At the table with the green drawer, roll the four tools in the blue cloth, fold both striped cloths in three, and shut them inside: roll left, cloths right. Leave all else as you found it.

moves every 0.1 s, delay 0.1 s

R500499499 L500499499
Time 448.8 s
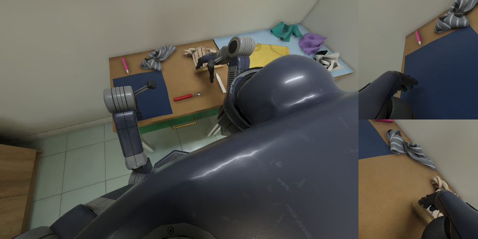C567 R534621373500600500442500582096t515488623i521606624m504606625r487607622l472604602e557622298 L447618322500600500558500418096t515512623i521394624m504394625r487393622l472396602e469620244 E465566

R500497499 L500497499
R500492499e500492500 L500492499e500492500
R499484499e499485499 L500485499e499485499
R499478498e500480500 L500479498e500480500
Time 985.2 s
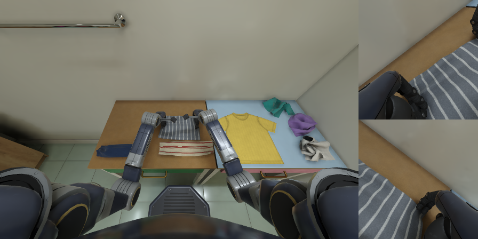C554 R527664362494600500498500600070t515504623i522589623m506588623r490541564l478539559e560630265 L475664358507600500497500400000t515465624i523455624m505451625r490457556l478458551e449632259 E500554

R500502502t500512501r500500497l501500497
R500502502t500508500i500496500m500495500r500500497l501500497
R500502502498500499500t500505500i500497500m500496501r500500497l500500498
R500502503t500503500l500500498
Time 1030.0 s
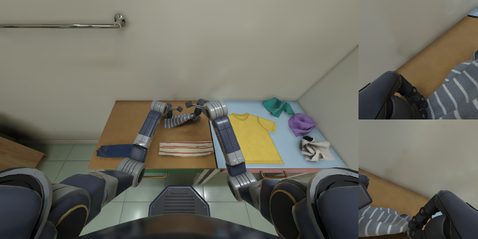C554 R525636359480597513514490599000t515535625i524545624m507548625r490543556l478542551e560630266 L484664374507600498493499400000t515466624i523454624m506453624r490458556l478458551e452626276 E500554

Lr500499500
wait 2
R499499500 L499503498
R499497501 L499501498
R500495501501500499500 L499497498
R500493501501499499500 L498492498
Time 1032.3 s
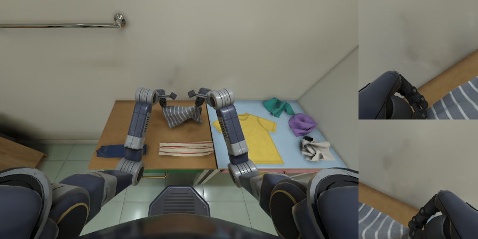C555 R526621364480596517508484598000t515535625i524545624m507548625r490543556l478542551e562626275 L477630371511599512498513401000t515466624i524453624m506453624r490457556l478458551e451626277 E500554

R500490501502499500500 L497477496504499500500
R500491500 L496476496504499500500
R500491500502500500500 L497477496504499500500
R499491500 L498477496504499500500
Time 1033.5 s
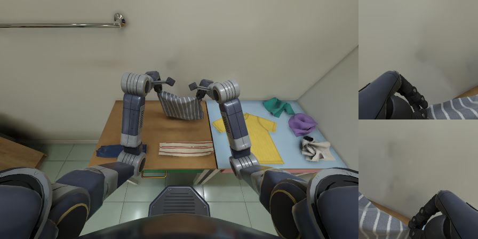C555 R526609366480595524506477597000t515535625i524545624m507548625r490543556l478542551e564623281 L475599368510594531503531405000t515466624i524453624m506453624r490457556l478458551e453622284 E500554

R500491501502499500500 L499478496503499500500
R500492500 L500480496503499500500
R500494499501500500500 L500484497
R500496499 L499490498502500500500
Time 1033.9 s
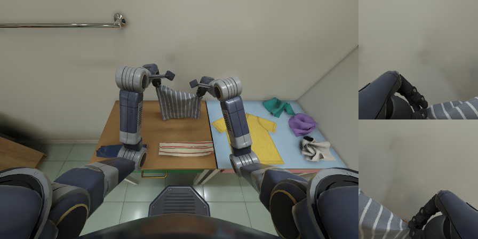C555 R526606367480595525506475597000t515535625i524545624m507548625r490543556l478542551e564621283 L475590367509593536503536407000t515466624i524453624m506453624r490457556l478458551e454619288 E500554

hold
hold
hold
hold
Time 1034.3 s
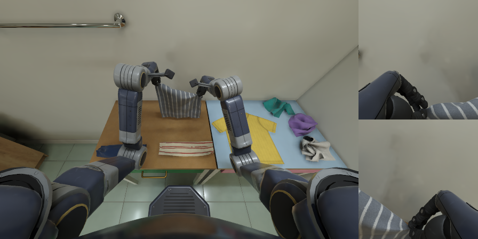C555 R526605367480595526506475597000t515535625i524545624m507548625r490543556l478542551e564621283 L474588367509592537503537407000t515466624i524453624m506453624r490457556l478458551e454618289 E500554

hold
hold
L500499498
hold
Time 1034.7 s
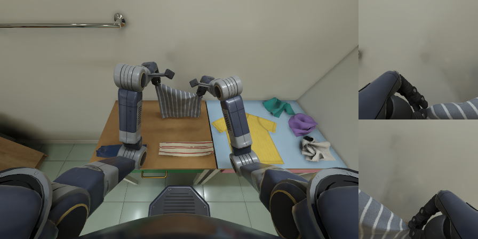C555 R526605367480595526506475597000t515535625i524545624m507548625r490543556l478542551e564621283 L474588367509592537503537407000t515466624i524453624m506453624r490457556l478458551e454618289 E500554

L500499499
hold
hold
hold
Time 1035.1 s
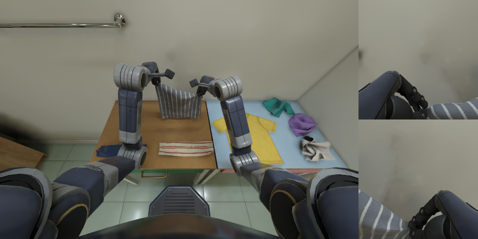C555 R526605367480595526506475597000t515535625i524545624m507548625r490543556l478542551e564621283 L475588367509592537503537407000t515466624i524453624m506453624r490457556l478458551e454618289 E500554

hold
hold
hold
hold
hold
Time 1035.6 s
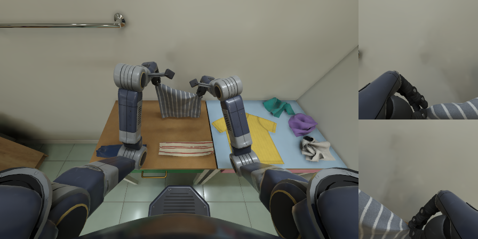C555 R526605367480595526506475597000t515535625i524545624m507548625r490543556l478542551e564621283 L474588367509592537503537407000t515466624i524453624m506453624r490457556l478458551e454618289 E500554

hold
hold
hold
R499499502 L500499502
R499499506501500500500 L500498505
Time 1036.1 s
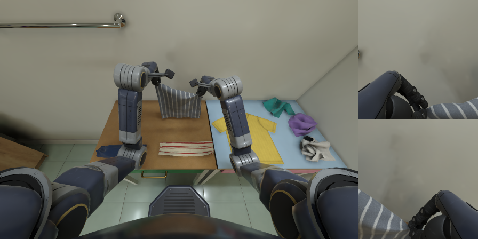C555 R526605367480595526506475597000t515535625i524545624m507548625r490543556l478542551e564621283 L474588367509592537503537407000t515466624i524453624m506453624r490457556l478458551e454618289 E500554

R500499511 L500497511501499500500
R500499516501500500500 L500497516502499500500
R500498519502500500500 L500496519502500499500
R500498520502501500500 L499496520502500499500
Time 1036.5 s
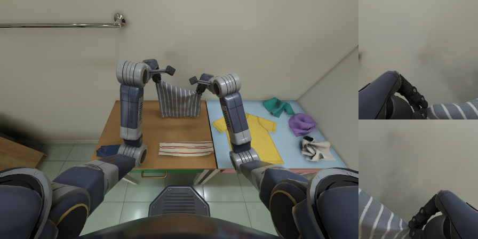C555 R526605372480594527505474596000t515535625i524545624m507548625r490543556l478542551e564620286 L475587372509592539504538408000t515466624i524453624m506453624r490457556l478458551e454616291 E500554

R500498520502501500500 L499495520503500500500
R500498521 L500496520
R500500520502500500500 L500498520502500500500
R500502520 L500501520502500500500
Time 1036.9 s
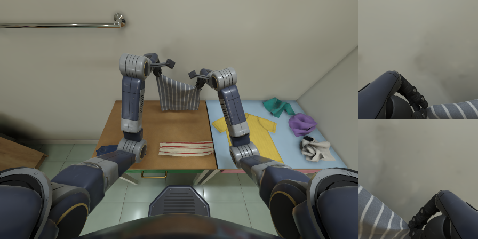C555 R526605382480594529506472596000t515535625i524545624m507548625r490543556l478542551e564616290 L475586382510591541504541409000t515466624i524453625m506453624r490457556l478458551e454613295 E500554

R500503520 L500503519502500500500
R500504518501500500500 L499504518
R500507515 L499507515
R500510510 L500510511
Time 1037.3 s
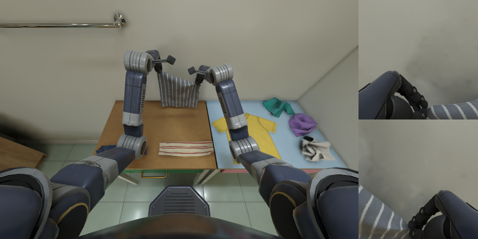C555 R526607391480593530506471595000t515535625i524545624m507548625r490543556l478542551e563613294 L475587391510590542504542409000t515466624i524453625m506453624r490457556l478458551e454611297 E500554

R500514502 L500513503500500500500
R500517495499500500500 L500516495498500500500
R500516490498500500500 L500516490497500500500
R500515486498500500500 L500515487497500500500
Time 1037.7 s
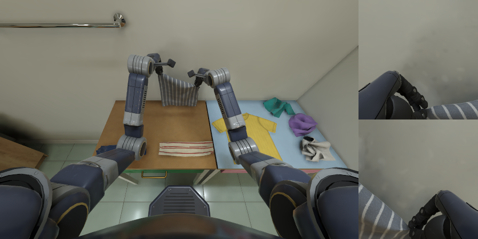C555 R526613393480593529506471596000t515535625i524545624m507548625r490543556l478542551e563615292 L475593393510591541504541409000t515466624i524453625m506453624r490457556l478458551e454613295 E500554

R500514484498500500500e504508489 L500514484497500500500
R500513483497499500500 L500513482496500500500
R500512482497499500500 L500512481496501500500
R499512481497499500500 L500512482496501500500
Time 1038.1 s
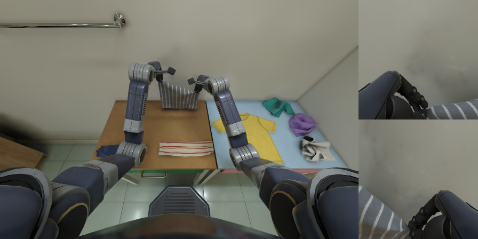C555 R526620387480594526505475597000t515535625i524545624m507548625r490543556l478542551e564619287 L475600387510593537504536407000t515466624i524453625m506453624r490457556l478458551e453617291 E500554

R500512481497500500500 L499512482496500500500
R500511481497500500500 L500511481496500500500
R500510481498499500500 L500510480496501500500
R500509480498499500500 L500509480496501500500
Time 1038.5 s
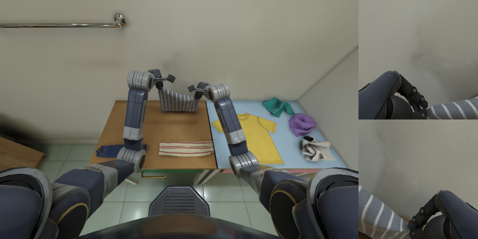C555 R526625379479595522505479598000t515535625i524545624m507548625r490543556l478542551e563623281 L475605379510595531503531405000t515466624i524453625m506453624r490457556l478458551e453621286 E500554

R500508479497499500500 L500508480496500500500
R500508480497499500500 L500508480496500500500
R500509480497500500500 L500509480496501500500
R500509480497500499500 L500509480496501500500
